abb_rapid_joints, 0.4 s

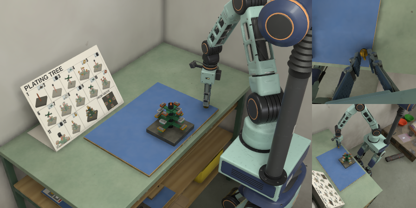R joints 38 33 5 117 -6 30 -50, 389 -236 51, 0 0 -100, 37 -93 0, 22. Torso joints 378. Base. Camera -315 1052 1156, 48 -62 -61, -79 -61 0
MoveAbsJ [37.7,32.9,5.3,117.2,-5.8,30.0,-50.0], vmax, fine, tool0;
g_MoveTo 21.7;
Set_torso [377.8];
Set_base [0.0,0.0,0.0];

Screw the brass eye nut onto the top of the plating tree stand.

g_MoveTo 0.0;
Set_base [0.0,-0.2,0.0];
